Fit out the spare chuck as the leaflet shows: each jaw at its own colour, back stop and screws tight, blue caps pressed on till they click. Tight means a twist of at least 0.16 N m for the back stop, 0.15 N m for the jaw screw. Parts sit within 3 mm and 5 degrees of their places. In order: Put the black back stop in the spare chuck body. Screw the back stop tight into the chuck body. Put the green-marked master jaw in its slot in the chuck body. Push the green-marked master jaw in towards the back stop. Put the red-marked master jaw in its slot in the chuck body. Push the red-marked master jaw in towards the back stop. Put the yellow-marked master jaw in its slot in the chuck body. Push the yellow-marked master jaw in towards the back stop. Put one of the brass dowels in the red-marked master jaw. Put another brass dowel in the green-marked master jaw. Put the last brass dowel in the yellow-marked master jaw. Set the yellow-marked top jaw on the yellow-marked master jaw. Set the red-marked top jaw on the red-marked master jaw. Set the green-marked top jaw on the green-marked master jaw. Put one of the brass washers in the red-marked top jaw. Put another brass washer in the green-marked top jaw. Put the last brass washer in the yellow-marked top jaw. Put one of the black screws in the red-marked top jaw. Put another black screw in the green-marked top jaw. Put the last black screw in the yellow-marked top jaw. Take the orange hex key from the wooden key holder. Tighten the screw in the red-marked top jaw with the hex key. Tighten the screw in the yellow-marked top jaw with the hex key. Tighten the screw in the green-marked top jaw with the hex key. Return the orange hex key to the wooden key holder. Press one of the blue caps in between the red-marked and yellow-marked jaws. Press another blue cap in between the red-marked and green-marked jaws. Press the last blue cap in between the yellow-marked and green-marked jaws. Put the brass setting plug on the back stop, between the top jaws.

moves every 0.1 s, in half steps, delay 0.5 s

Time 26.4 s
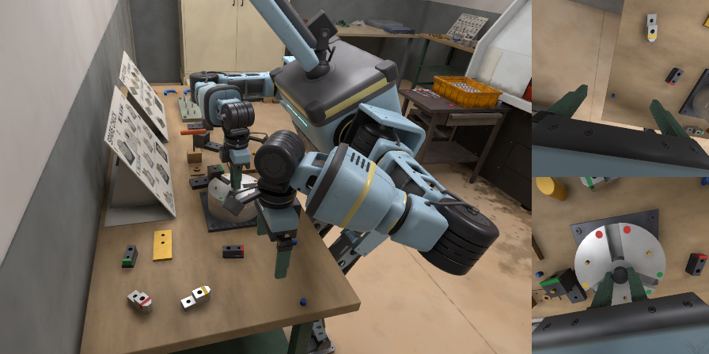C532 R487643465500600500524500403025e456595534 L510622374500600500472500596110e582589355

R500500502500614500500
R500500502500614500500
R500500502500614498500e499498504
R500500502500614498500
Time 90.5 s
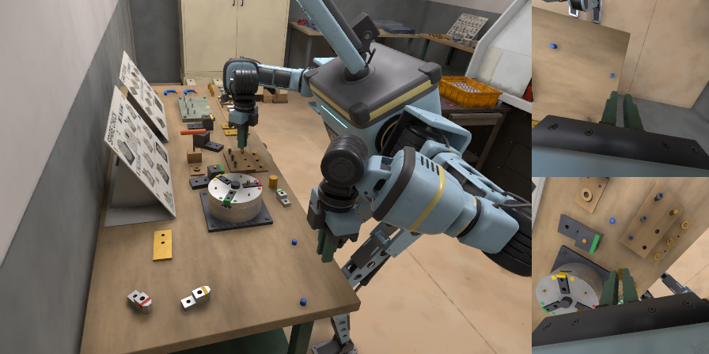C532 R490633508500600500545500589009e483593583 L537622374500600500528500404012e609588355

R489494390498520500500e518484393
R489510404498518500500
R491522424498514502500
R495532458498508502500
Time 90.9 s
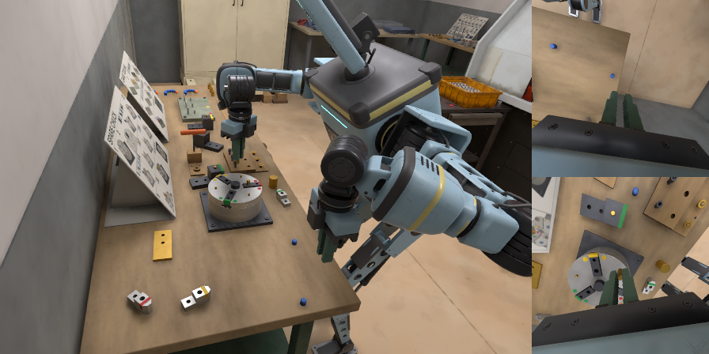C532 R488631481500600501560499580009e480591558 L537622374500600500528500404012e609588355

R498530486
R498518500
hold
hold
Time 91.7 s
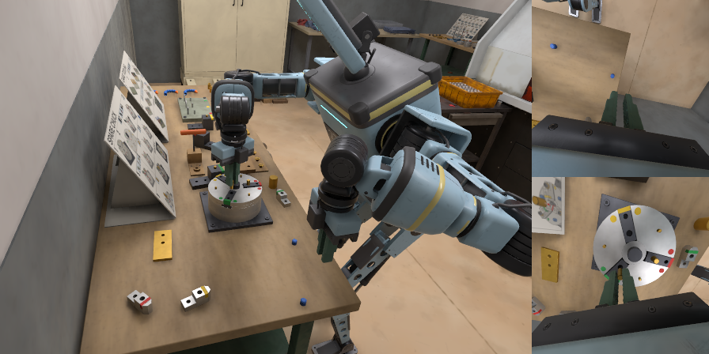C532 R485636455500600500572500569009e484591531 L537622374500600500528500404012e609588355

R500514500
R500524500
R500524500
R500518500
R500516498
R500518498
R500512500
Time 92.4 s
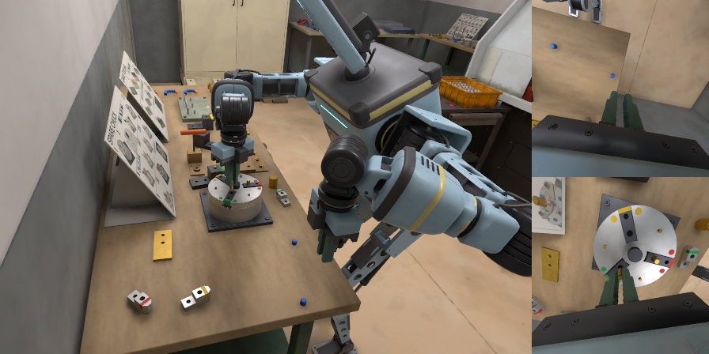C532 R485637455499600500572501569009e484591532 L537622374500600500528500404012e609588355

hold
hold
R500502500502500498513
hold
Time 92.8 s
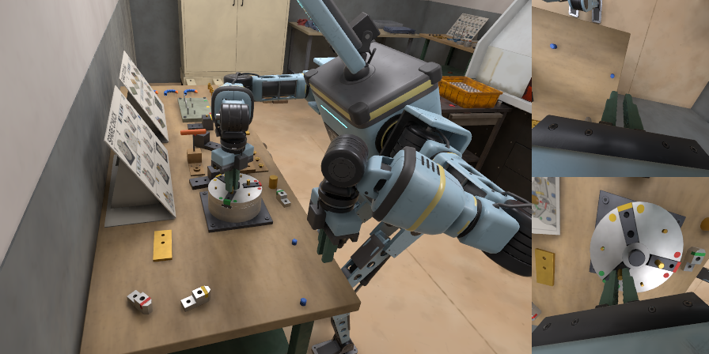C532 R485641455500600500572500569009e484594532 L537622374500600500528500404012e609588355

R500502500500500500500
hold
hold
hold
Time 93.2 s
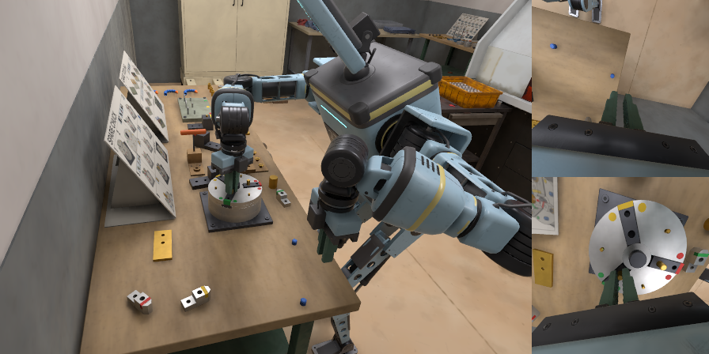C532 R485642455499600500572501569009e484595532 L537622374500600500528500404012e609588355

R500480500
R499460506
R500454533500496500500
R501462565500490500500e482478560
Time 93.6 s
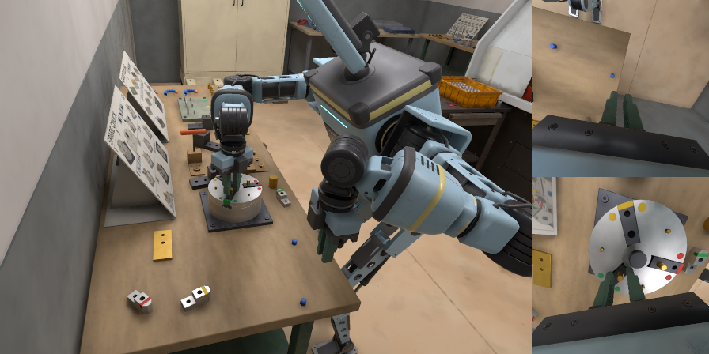C532 R485643455500600500572500569022e484595532 L537622374500600500528500404012e609588355

R504480591500484500500e479488587
R505498607500482500506e481502601
R506510613500482498500
R506514615502482498500
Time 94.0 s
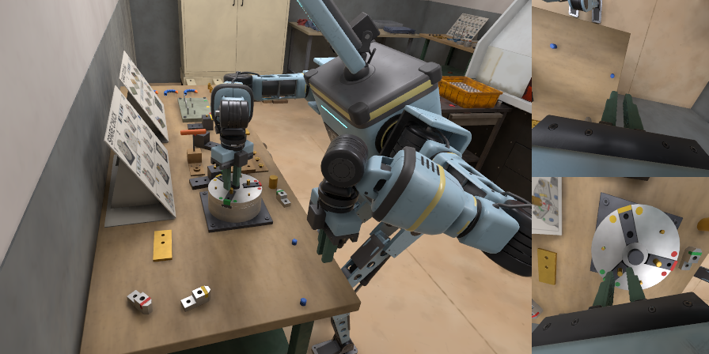C532 R485637456500600500572500569022e484593532 L537622374500600500528500404012e609588355

R504514615502482500500
R504514615502482500500
R506514617502480500500e522508614
R506516617502480498500e532506614
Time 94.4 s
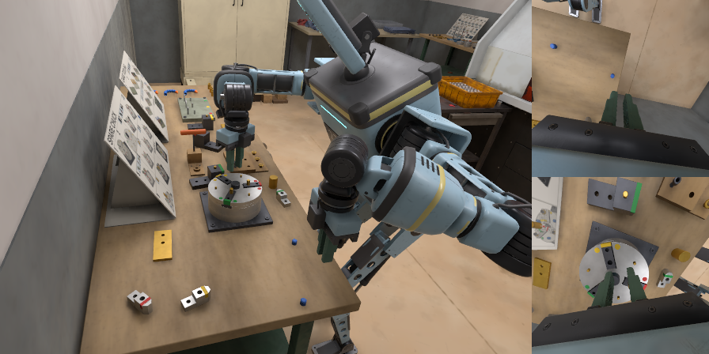C532 R486634473499600500565501576024e480590549 L537622374500600500528500404012e609588355

R504516615502482498500e541506617
R504516613502482500500
R506516613502482500500
R506518613500482500500
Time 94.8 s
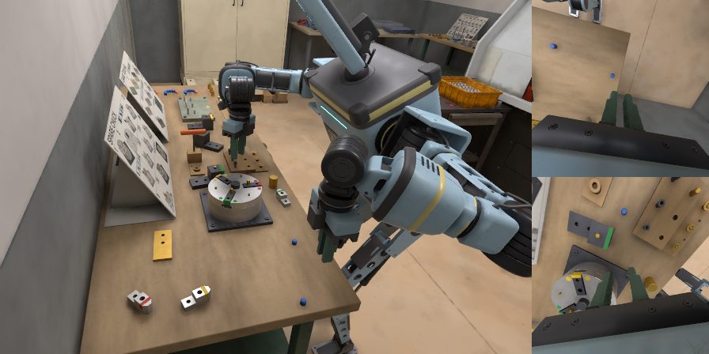C532 R487637501499600500553501585028e481594574 L537622374500600500528500404012e609588355

R504532605500484500500
R504544591502486500500
R502550559502490500500
R501548528
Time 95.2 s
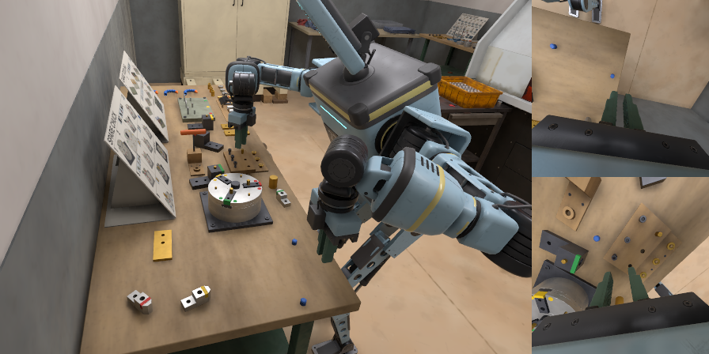C532 R489640526500600500540500592028e490595599 L537622374500600500528500404012e609589355

R499530508
hold
hold
hold
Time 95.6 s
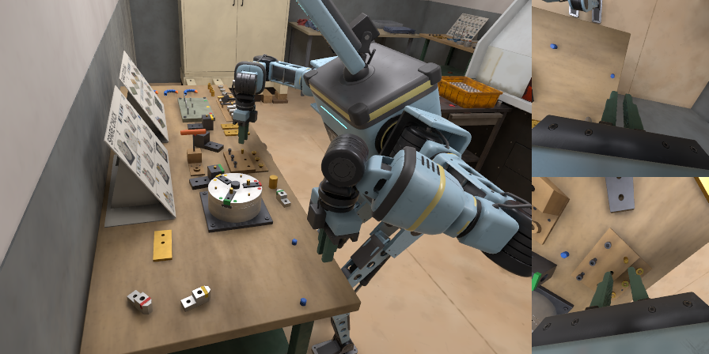C532 R490646545500600500530501595028e506597620 L537622374500600500528500404012e609588355

hold
hold
hold
R500516500
R498532500
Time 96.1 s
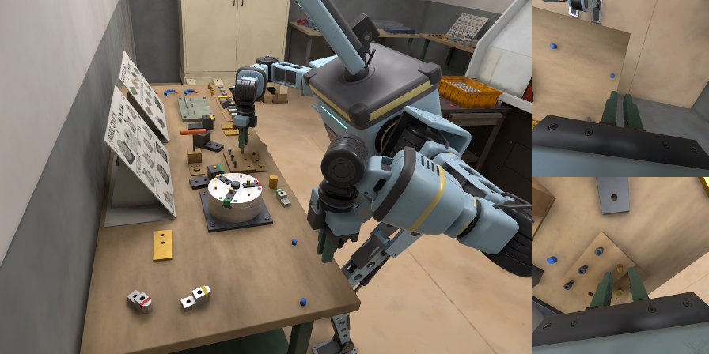C532 R490653548500600500529500596028e509599623 L537622374500600500528500404012e609588355

R498534500
R500524500e500500500
R500512500
R500504500
hold
R500500500500498500480
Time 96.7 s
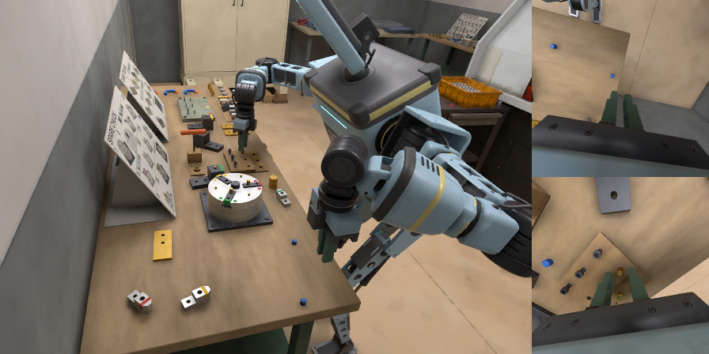C532 R490657548500600500529500596028e509600623 L537622374500600500528500404012e609588355

hold
hold
hold
hold
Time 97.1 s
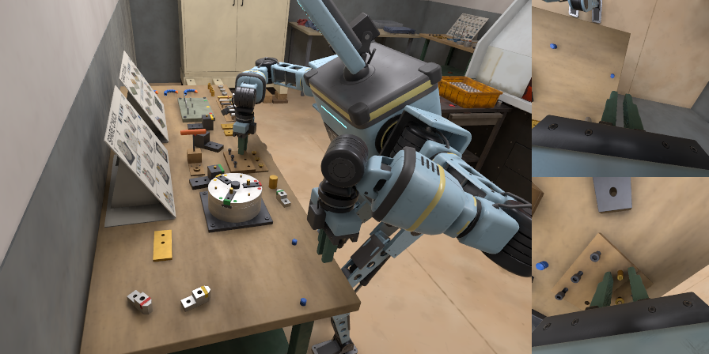C532 R490660548500600500529500596028e509600623 L537622374500600500528500404012e609588355

R500500500500500500497
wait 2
R500482500
R500460498
R498438488500494500500
R497426474500484500500
R493428448500464500500
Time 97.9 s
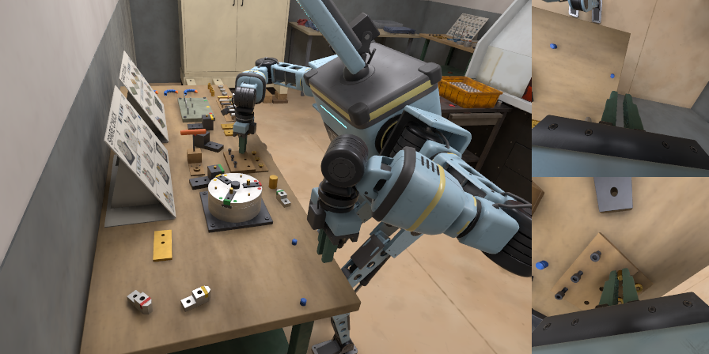C532 R489660548500600500528500596009e509600623 L537622374500600500528500404012e609588355

R490440422502446500500
R489458404502436500500e425486410
R490472396500430500500e429490399
R489480394500428500500e439492393
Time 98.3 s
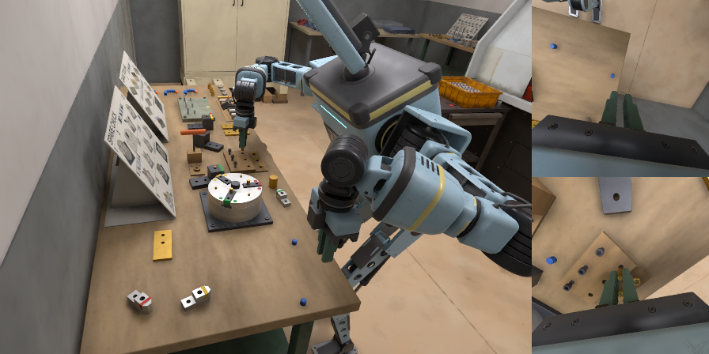C532 R489652547500600500526500596009e508598622 L537622374500600500528500404012e609588355

R489482394500428500500e448494389
R487480393500428500500e458490390
R489486392500426500500e466492390
R489484392500426500500e475486391
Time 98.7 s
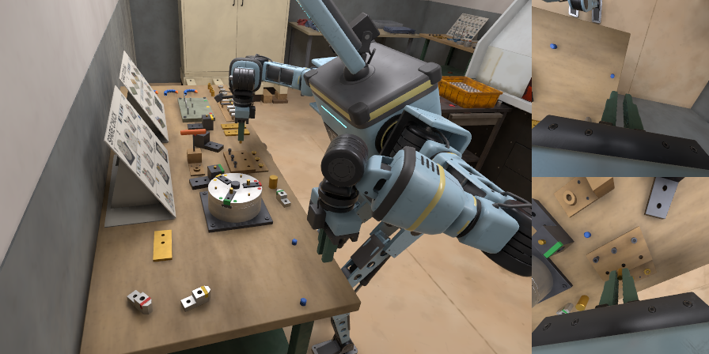C532 R488639532500600500491500600009e495595608 L537622374500600500528500404012e609588355

R489482394500428500500
R488482395498428500500
R488488397498428500500
R490504410498438502500
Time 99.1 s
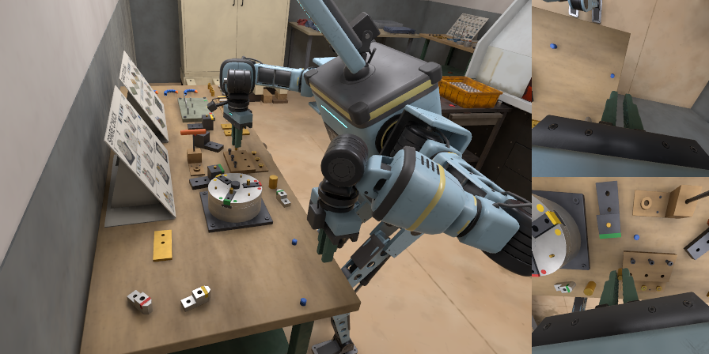C532 R485635512500600500446500584009e484594585 L537622374500600500528500404012e609588355

R492520432498454502500
R496528464498474500500
R498526488
R498516500
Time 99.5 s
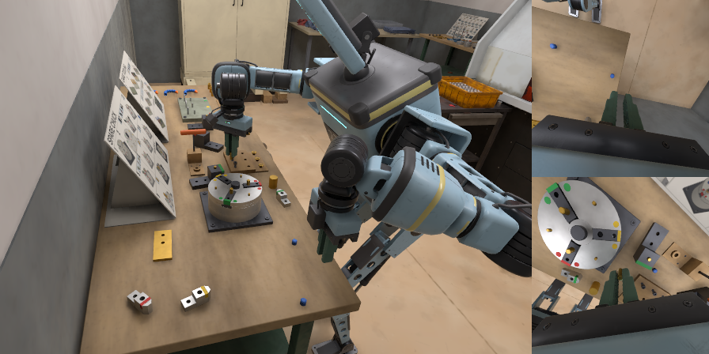C532 R483631489501600501410500544009e480591561 L537622374500600500528500404012e609588355

hold
hold
hold
hold
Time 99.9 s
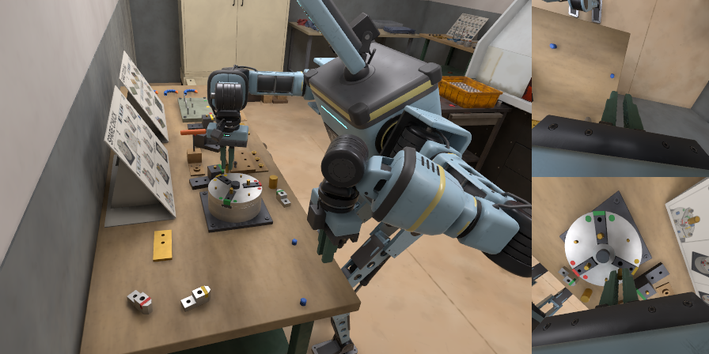C532 R481634472501600500400501503009e480592547 L537622374500600500528500404012e609588355

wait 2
R500512500
R500522498
R500522498
R500516500
R500518502
